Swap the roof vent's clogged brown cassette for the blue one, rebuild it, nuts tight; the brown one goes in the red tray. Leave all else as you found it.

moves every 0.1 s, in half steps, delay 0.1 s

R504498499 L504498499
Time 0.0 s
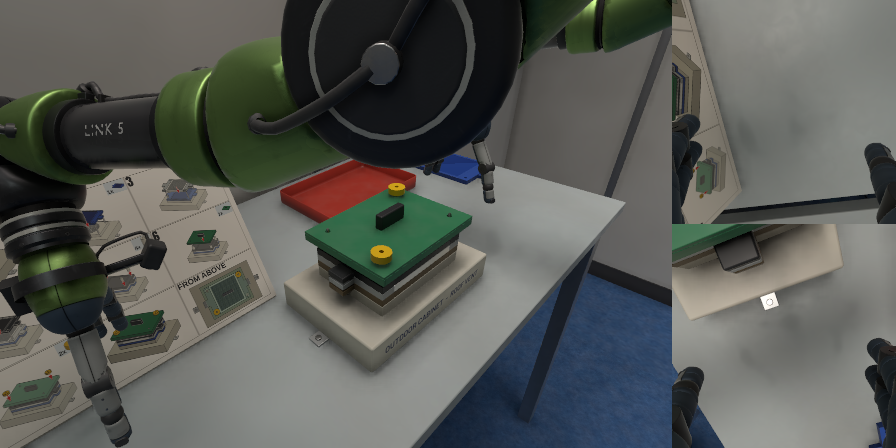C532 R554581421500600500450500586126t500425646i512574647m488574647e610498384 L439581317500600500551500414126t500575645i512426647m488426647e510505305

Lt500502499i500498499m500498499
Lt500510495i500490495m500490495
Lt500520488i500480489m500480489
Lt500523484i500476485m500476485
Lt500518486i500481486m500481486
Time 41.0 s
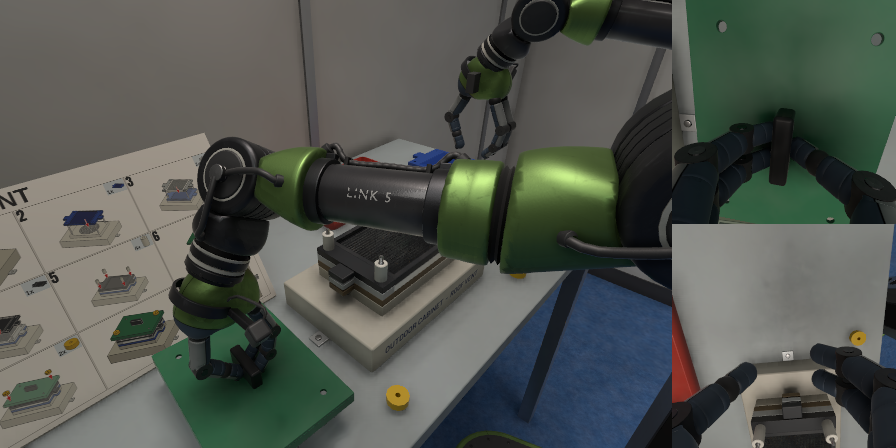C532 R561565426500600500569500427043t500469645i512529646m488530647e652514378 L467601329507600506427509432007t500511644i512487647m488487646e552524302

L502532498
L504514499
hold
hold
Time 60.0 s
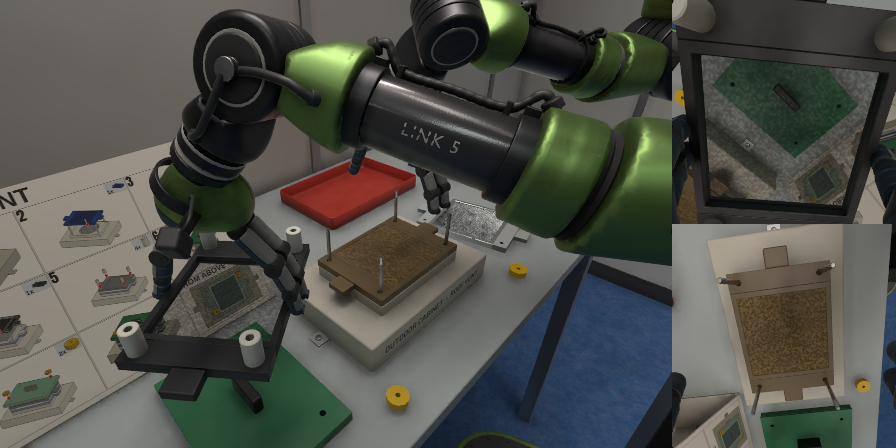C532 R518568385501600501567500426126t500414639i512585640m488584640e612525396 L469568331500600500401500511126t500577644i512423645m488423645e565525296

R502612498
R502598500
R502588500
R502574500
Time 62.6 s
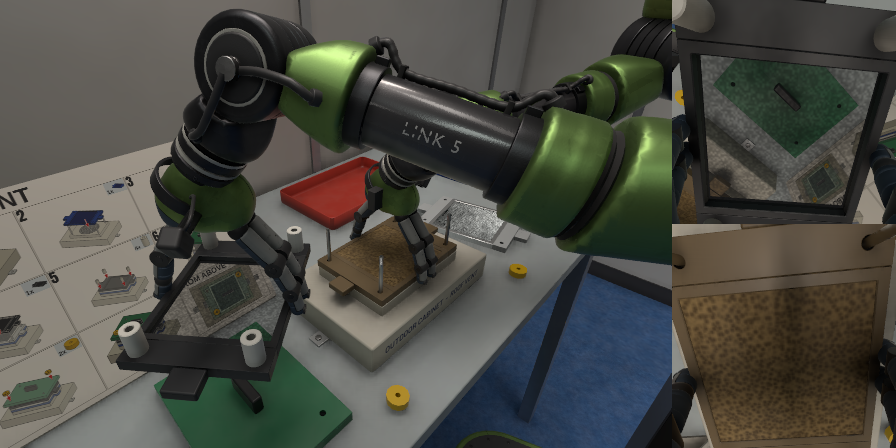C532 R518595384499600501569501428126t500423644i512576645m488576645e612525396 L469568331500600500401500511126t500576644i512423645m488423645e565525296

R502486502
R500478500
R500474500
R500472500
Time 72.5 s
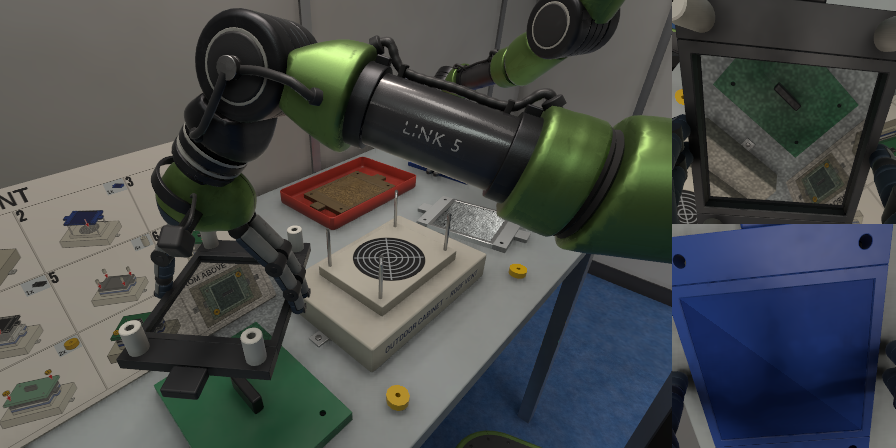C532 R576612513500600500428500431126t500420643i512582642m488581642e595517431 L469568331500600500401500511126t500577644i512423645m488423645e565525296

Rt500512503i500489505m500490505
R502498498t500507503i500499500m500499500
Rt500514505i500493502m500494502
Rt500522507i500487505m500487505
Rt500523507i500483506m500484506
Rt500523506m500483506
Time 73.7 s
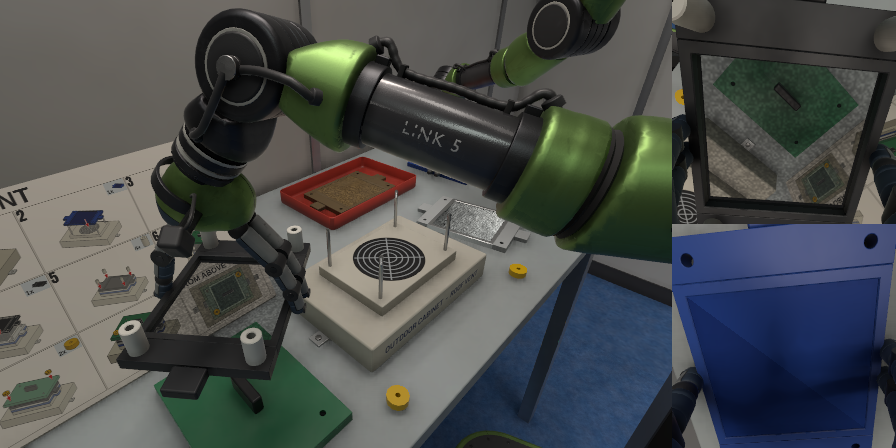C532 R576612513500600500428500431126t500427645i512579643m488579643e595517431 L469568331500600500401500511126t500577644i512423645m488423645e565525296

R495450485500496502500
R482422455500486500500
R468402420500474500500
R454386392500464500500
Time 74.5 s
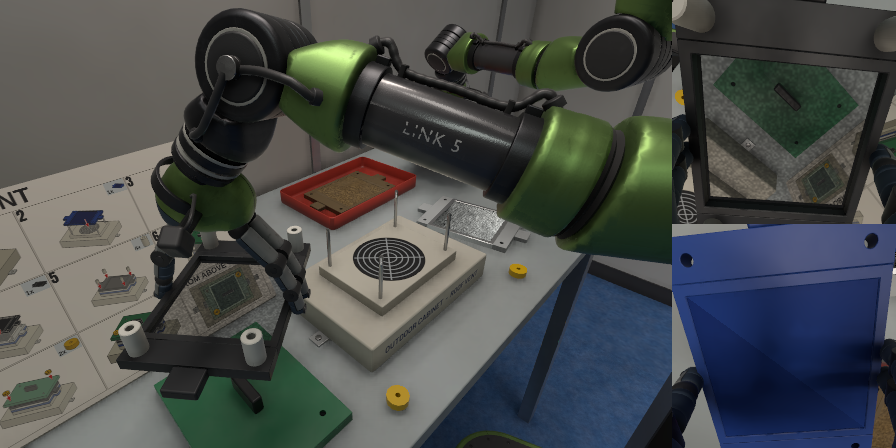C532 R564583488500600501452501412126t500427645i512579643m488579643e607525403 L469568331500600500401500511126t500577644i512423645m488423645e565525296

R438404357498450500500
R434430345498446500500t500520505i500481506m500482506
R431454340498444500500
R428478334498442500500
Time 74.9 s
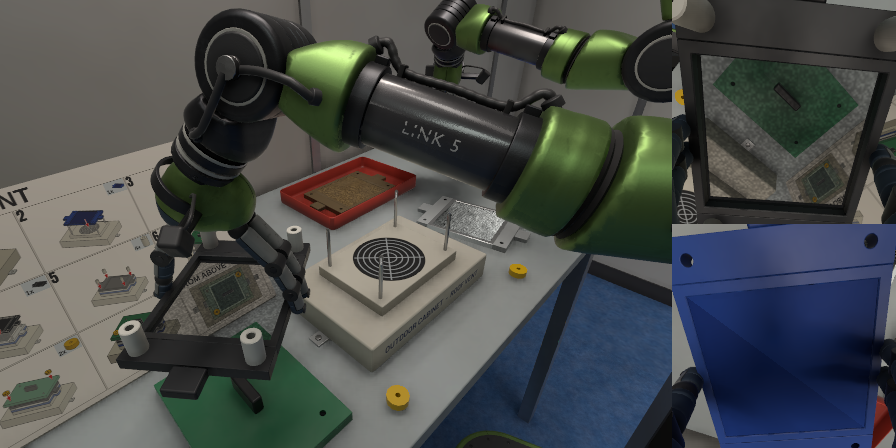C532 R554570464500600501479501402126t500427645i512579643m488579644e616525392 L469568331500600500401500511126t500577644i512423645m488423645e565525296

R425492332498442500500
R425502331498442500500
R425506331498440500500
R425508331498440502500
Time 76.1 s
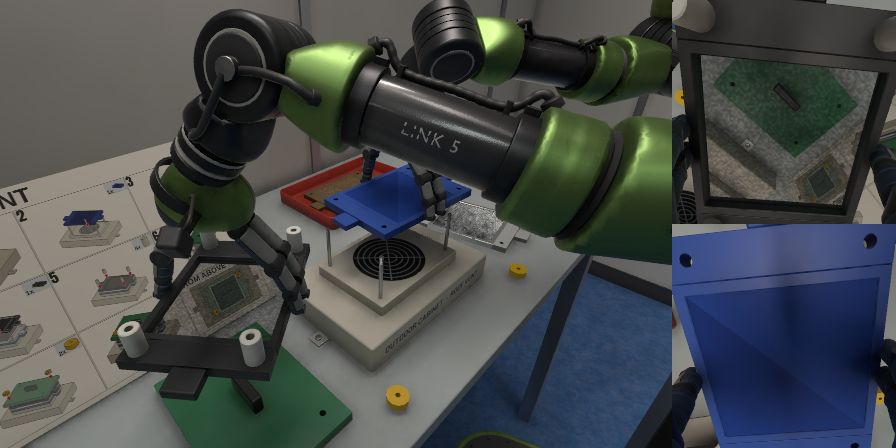C532 R519572388500600500566500425126t500426645i512579643m488579644e614525397 L469568331500600500401500511126t500577644i512423645m488423645e565525296

R488500468498490500500
hold
hold
hold
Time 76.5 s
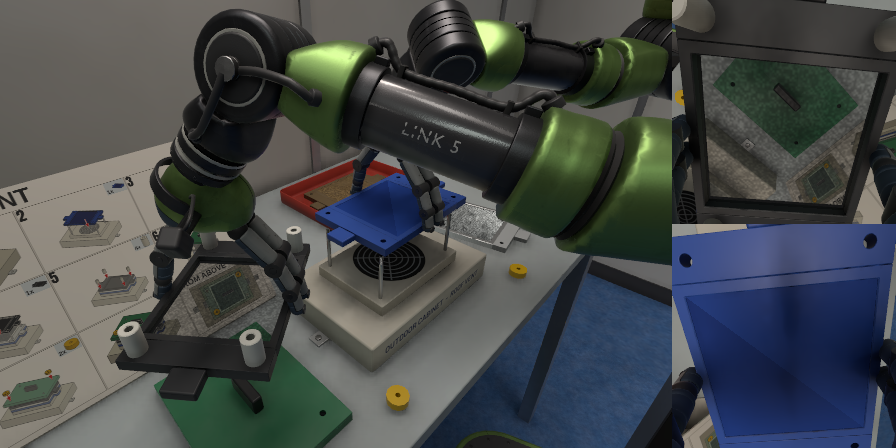C532 R518572384500600500569500428126t500426645i512579643m488579644e612525396 L469568331500600500401500511126t500577644i512423645m488423645e565525296

R498510502500500502500
R496522503
R496526503
R500524502500500502500
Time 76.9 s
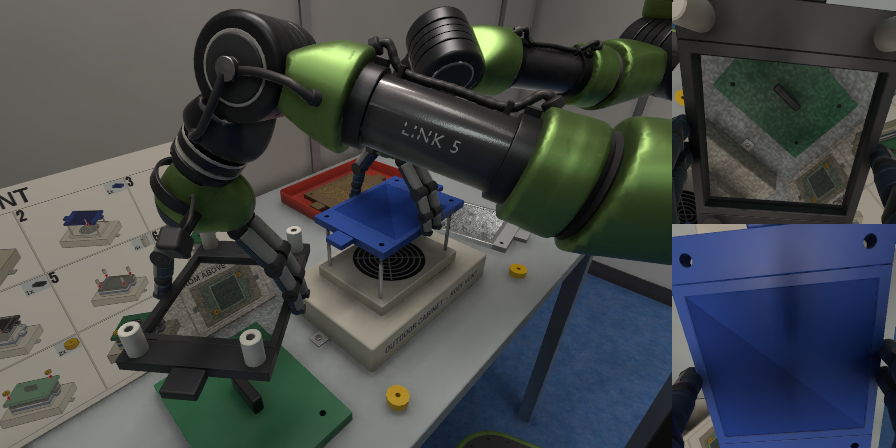C532 R517574384500600500569500428126t500426645i512579643m488579644e612525396 L469568331500600500401500511126t500577644i512423645m488423645e565525296

R502520502
R502518500
R502514500
Lt500471507i500527507m500526507
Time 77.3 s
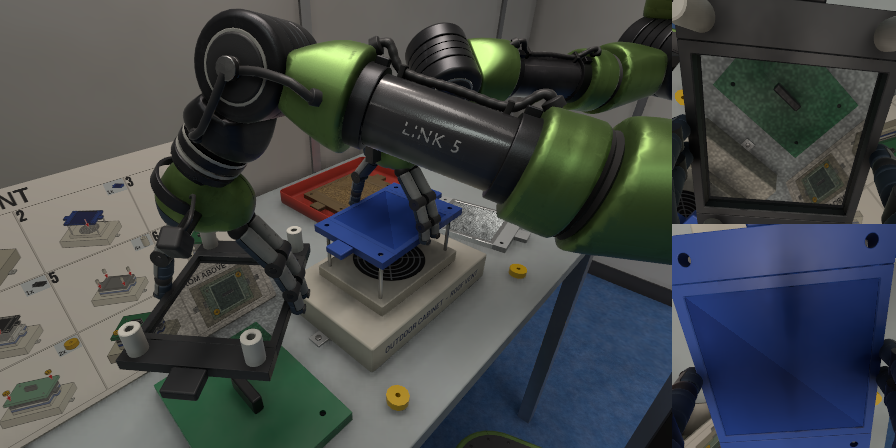C532 R517578385499600500569501428126t500426645i512579643m488579644e613525396 L469568331500600500401500511126t500577644i512423645m488423645e565525296

hold
hold
R502512500t500520505i500481507m500481506
R502526500
R502536500
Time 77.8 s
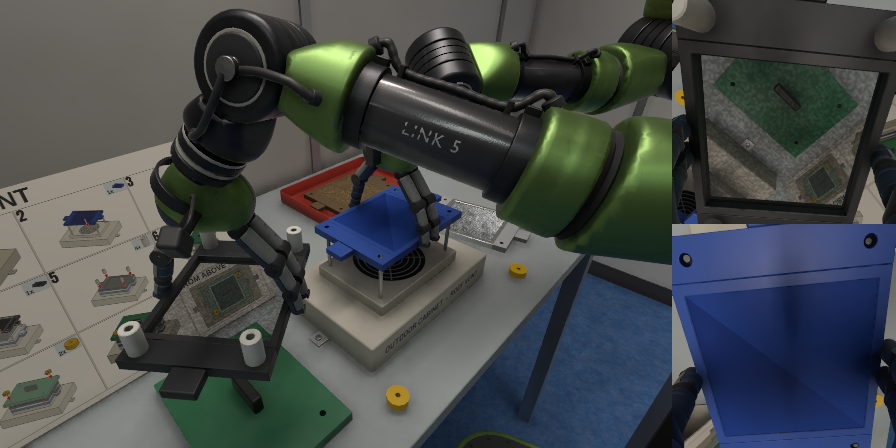C532 R517579385499600500569501428126t500426645i512579644m488579644e613525396 L469568331500600500401500511126t500577644i512423645m488423645e565525296

R500542500
R500542500
R500542500
R500542500
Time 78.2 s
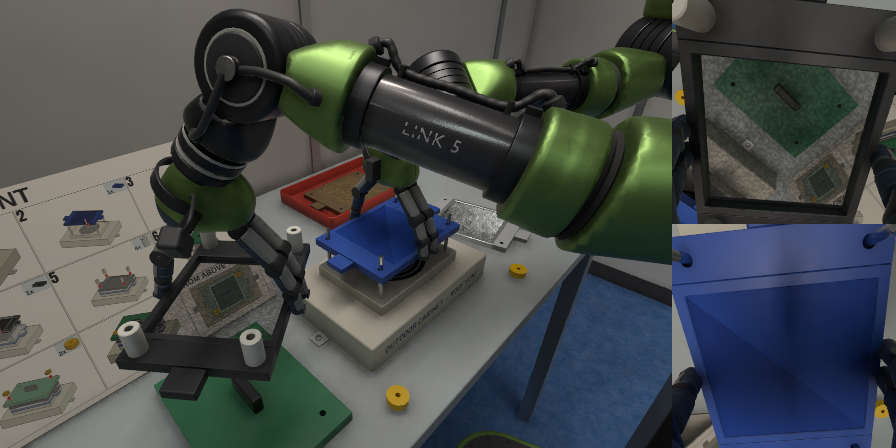C532 R517586385499600500569501428126t500426645i512579644m488579644e612525396 L469568331500600500401500511126t500577644i512423645m488423645e565525296

R500542500
R500538500
R500532500
R500520500
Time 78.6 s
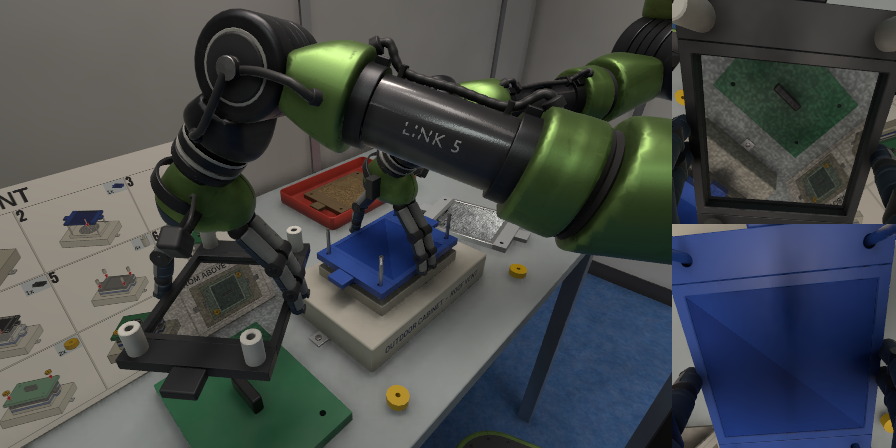C532 R517593385499600500569500428126t500426645i512579644m488579644e612525396 L469568331500600500401500511126t500577644i512423645m488423645e565525296

hold
hold
hold
R500502500500498502500t500514504i500485505m500486505
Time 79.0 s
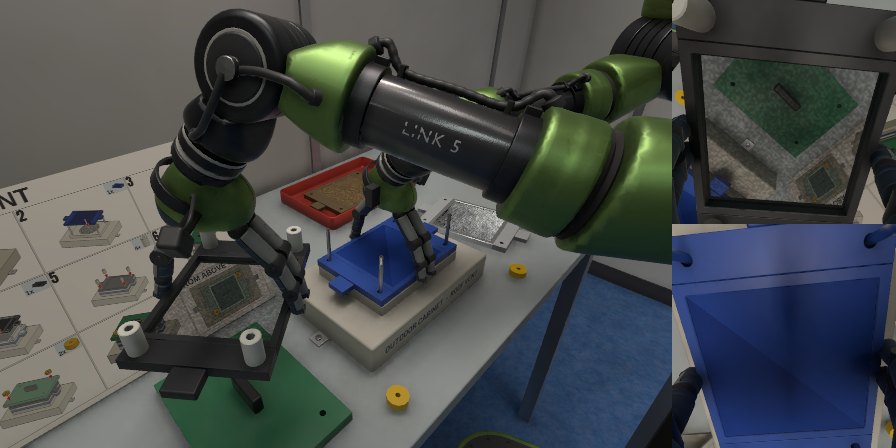C532 R517595385499600500569500428126t500426645i512579644m488579643e611525396 L469568331500600500401500511126t500577644i512423645m488423645e565525296

Rt500505502i500495502m500495502
Rt500499500i500501500m500501500
R502496500t500498500i500502499m500502499
R502474500t500497500i500502498m500503498
R502448500t500496499i500503497m500503497
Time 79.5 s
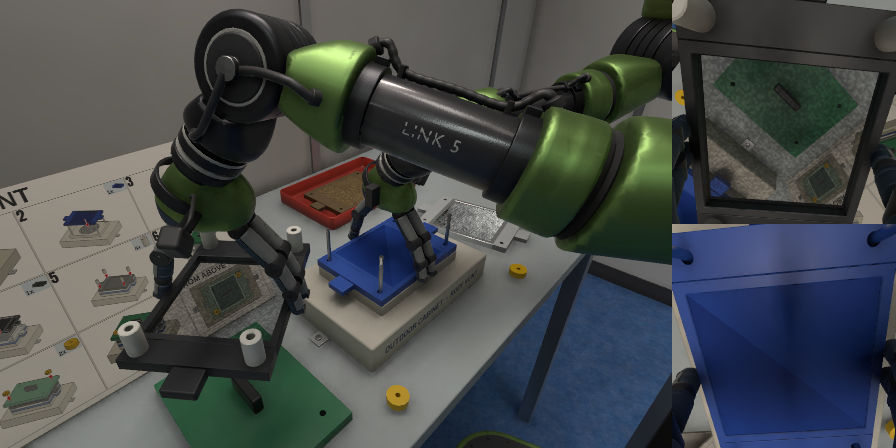C532 R517594385499600499570501428126t500424644i512582642m488582642e612525396 L469568331500600500401500511126t500577644i512423645m488423645e565525296

R502424500t500490494i500507495m500507495
R504410499i500504498m500504497
R504398499t500494496i500500501m500501500
R509396505500504500500t500498499i500498502m500498502
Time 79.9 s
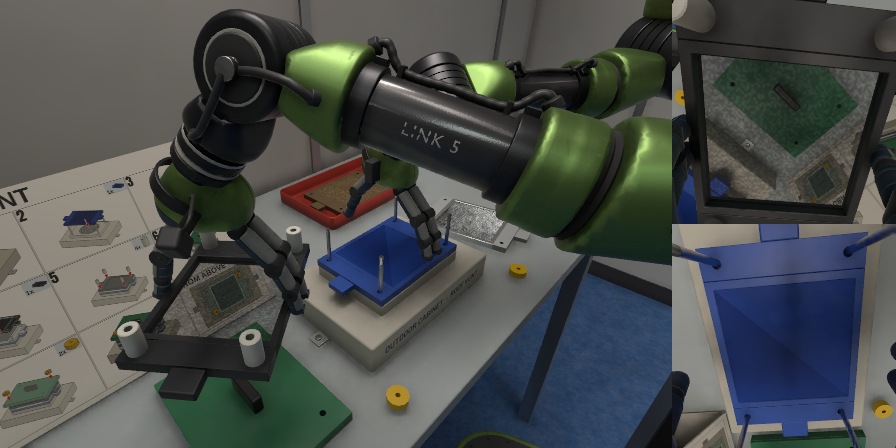C532 R517581385498600500570501428126t500414639i512587639m488587639e613525396 L469568331500600500401500511126t500577644i512423645m488423645e565525296

R534410529500524498500i500498501
R563430560500546498500
R593458589500570498500
R610478606500582498500
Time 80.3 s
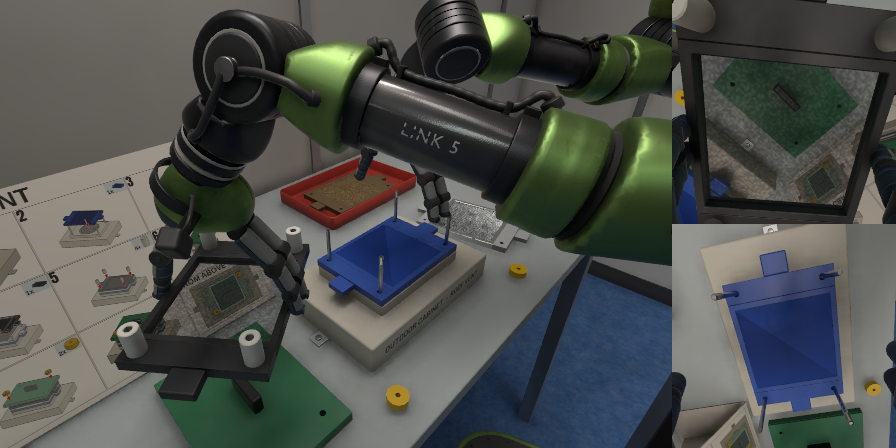C532 R524568392499600499554500416126t500414639i512585640m488585640e618525397 L469568331500600500401500511126t500577644i512423645m488423645e565525296

R620492615500590498500
R623498618500592498500
R623504620502594498500
R623514618502594498500
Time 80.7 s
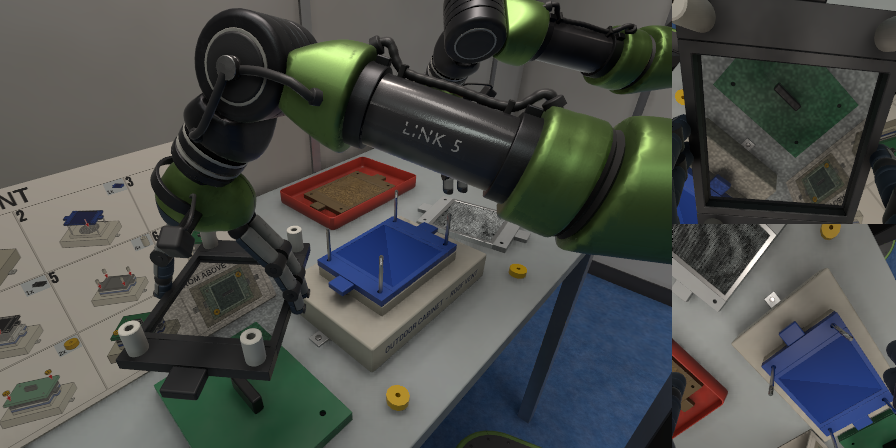C532 R543567411499600499506499400126t500414639i512585640m488585640e630523397 L469568331500600500401500511126t500577644i512423645m488423645e565525296

R620536615502592498500
R615564610502586498500
R600598592502574498500
R580622573502558500500
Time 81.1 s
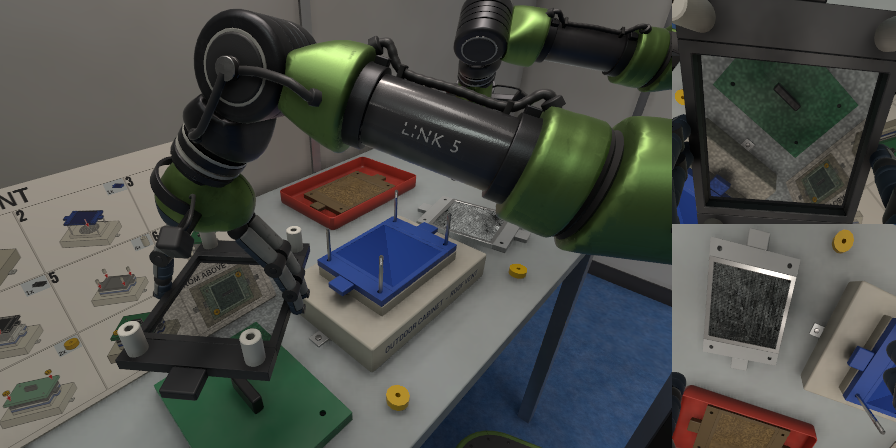C532 R561575429499600499459499409126t500414639i512585640m488585640e637521388 L469568331500600500401500511126t500577644i512423645m488423645e565525296

R558618551502542500500
R539598534502528500500
R522560518
R512530508
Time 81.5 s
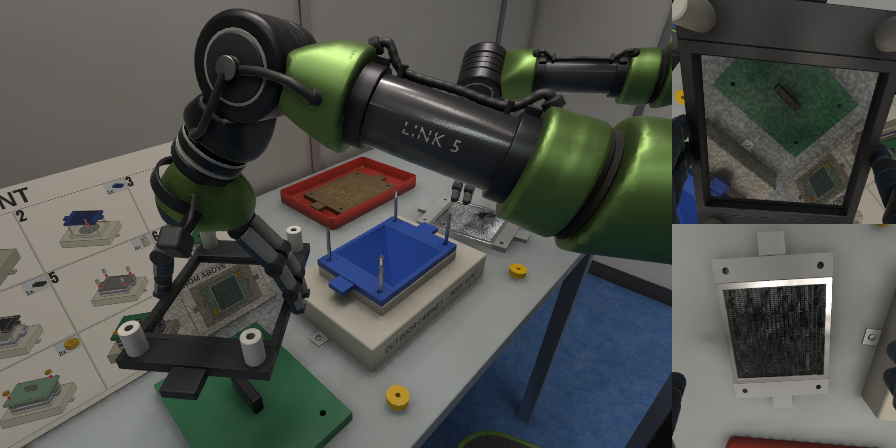C532 R568592436499600499442499418126t500414639i512585640m488585640e635522385 L469568331500600500401500511126t500577644i512423645m488423645e565525296

R507510503502502500500
R504502499
hold
hold
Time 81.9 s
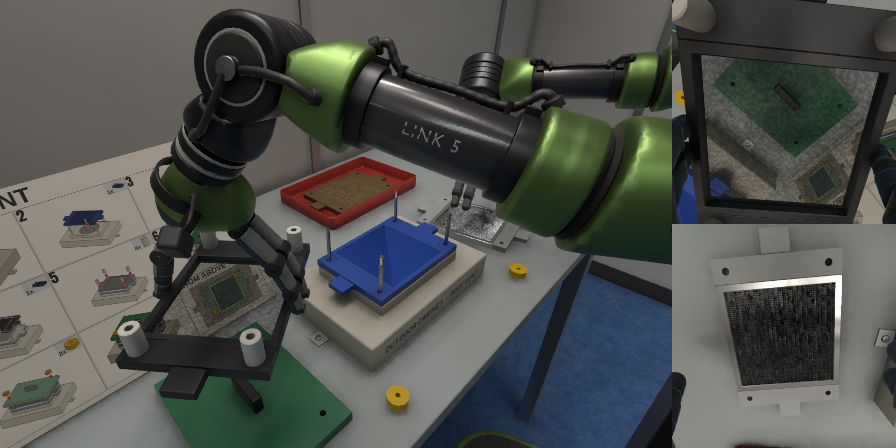C532 R569593436500600500441500419126t500414639i512585640m488585640e635522384 L469568331500600500401500511126t500577644i512423645m488423645e565525296

R502526500
R502554500
R502582500500502500500
R502592500
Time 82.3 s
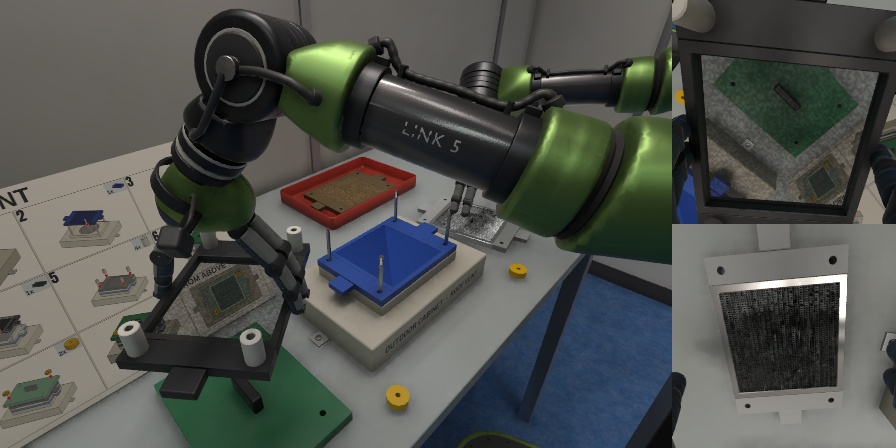C532 R569600436500600500441500419126t500414639i512585640m488585640e633522385 L469568331500600500401500511126t500577644i512423645m488423645e565525296

R502580500
R504562499500500500500
R504536499
hold
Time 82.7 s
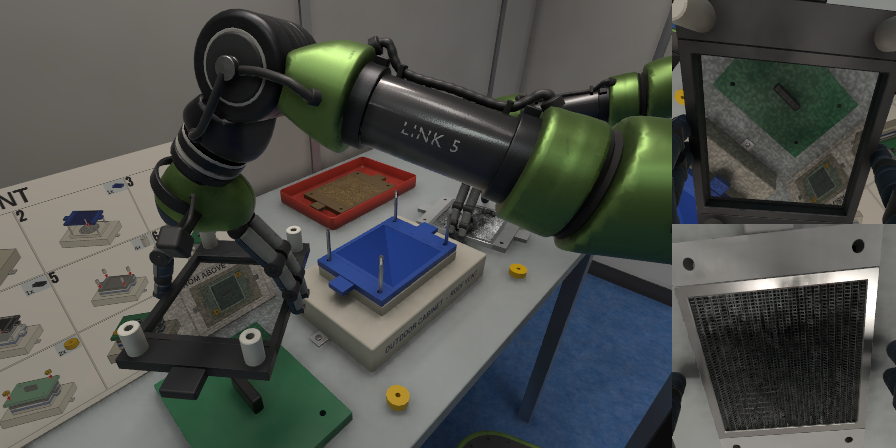C532 R569611436500600500441500419126t500414639i512585640m488585640e631523387 L469568331500600500401500511126t500577644i512423645m488423645e565525296

hold
hold
hold
Rt500509505i500491505m500491505
R500500500500498500500t500513506i500488506m500487506
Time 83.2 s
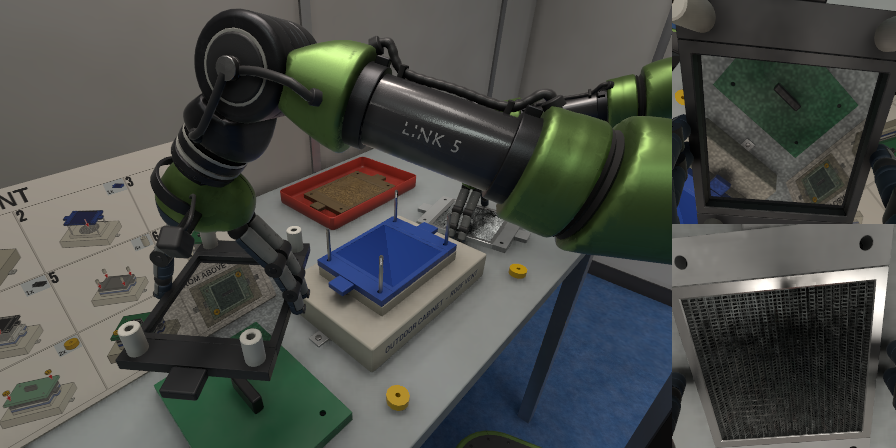C532 R569612436500600500441500419126t500416640i512583641m488583641e630523387 L469568331500600500401500511126t500577644i512423645m488423645e565525296

Rt500512505i500488505m500488505
R502498500500500500500t500506502i500495502m500499500
R502500500t500503501i500498501m500497501
Rt500511504i500492503m500491503
Rt500517506i500486505m500485505
hold
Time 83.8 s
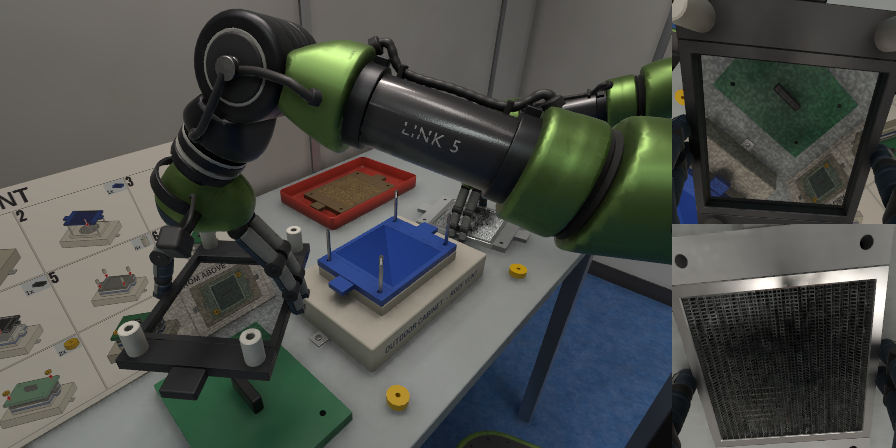C532 R569612436500600500441500419126t500423644i512577644m488577644e630523387 L469568331500600500401500511126t500577644i512423645m488423645e565525296

Rt500521507i500482506m500481507
Rt500524508i500479507m500479507
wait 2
R504500499
R502494498
R502476498500498500500
R497452494500496500500
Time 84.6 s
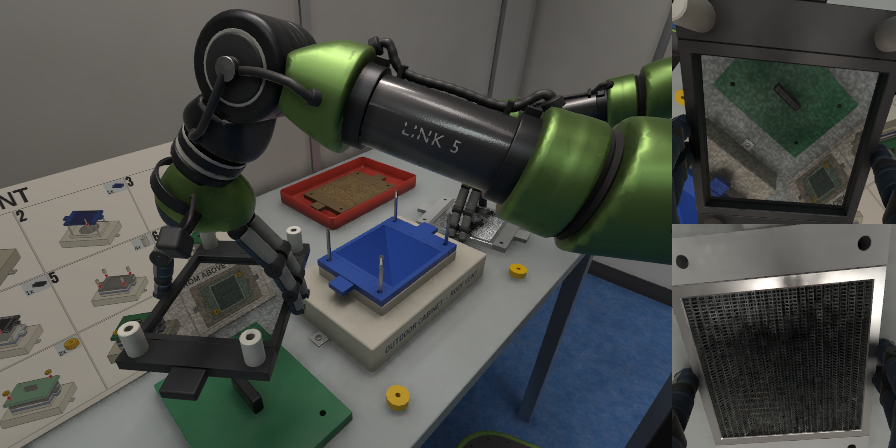C532 R569611436500600500441500419126t500423644i512576645m488576645e630523387 L469568331500600500401500511126t500577644i512423645m488423645e565525296

R485418482500486500500
R470388467500476500500
R459366454500466500500
R452352448500462500500
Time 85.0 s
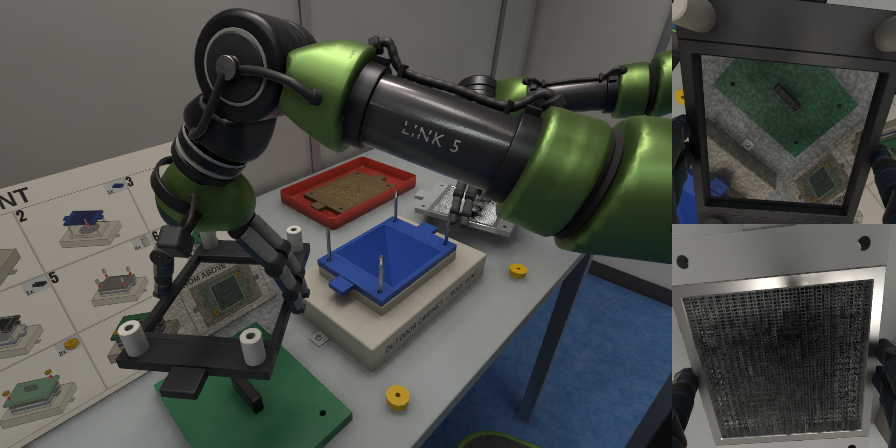C532 R565596432500600501450501413126t500423644i512576645m488576645e635522387 L469568331500600500401500511126t500577644i512423645m488423645e565525296

R447348442498458500500
R442352437498454500500
R432368427498444500500
R420392415500436500500
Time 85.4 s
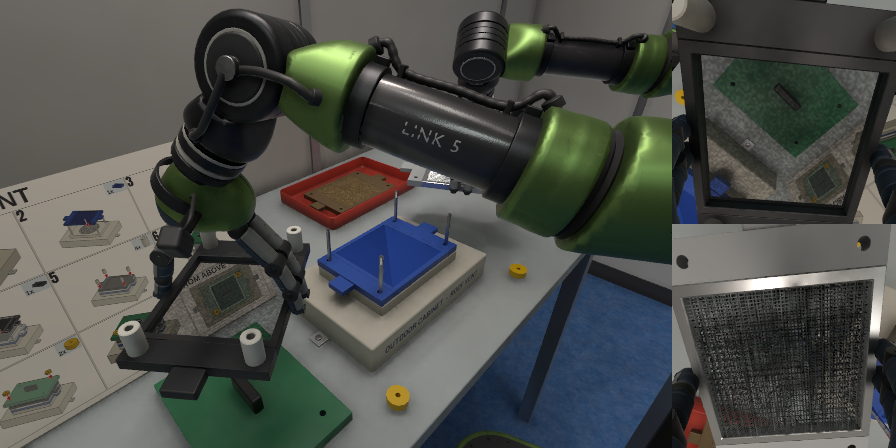C532 R555572423500600500474500403126t500423644i512576645m488576645e636522392 L469568331500600500401500511126t500577644i512423645m488423645e565525296

R407436403500426500500
R398476394500420500500
R393510389498416500500
R390526386498414500500
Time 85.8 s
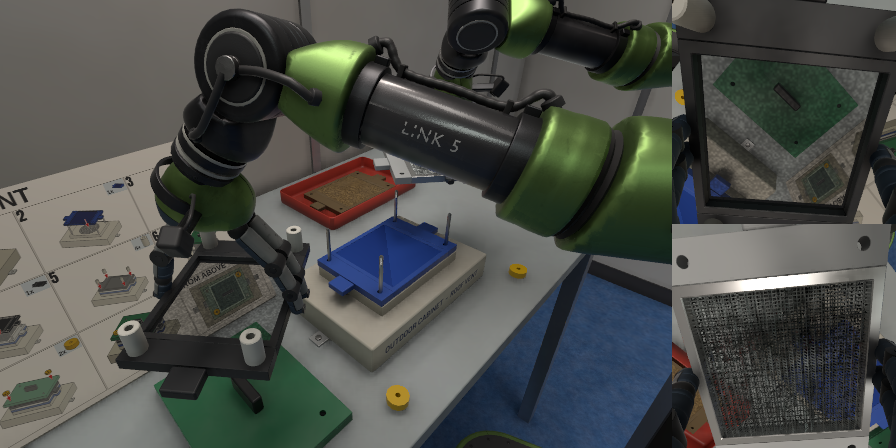C532 R539565407501600501517501401126t500423644i512576645m488576645e626524398 L469568331500600500401500511126t500577644i512423645m488423645e565525296

R394532387498416500500
R399534392498420502500
R415528412498432502500
R435522432498448502500
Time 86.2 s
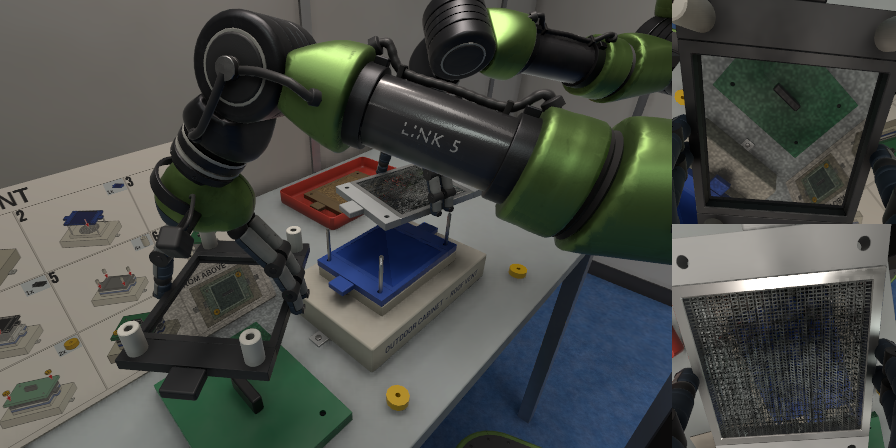C532 R524570391501600501555500416126t500423644i512576645m488576645e618525398 L469568331500600500401500511126t500577644i512423645m488423645e565525296

R462514460498468502500
R482508481
hold
hold
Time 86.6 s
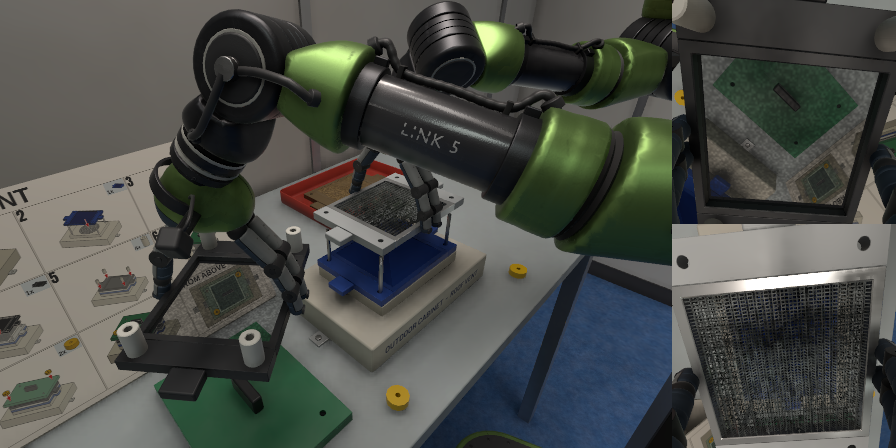C532 R518572384500600501569501428126t500423644i512576645m488576645e612525396 L469568331500600500401500511126t500577644i512423645m488423645e565525296

hold
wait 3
R504498501
hold
Rt500524507i500481506m500479506
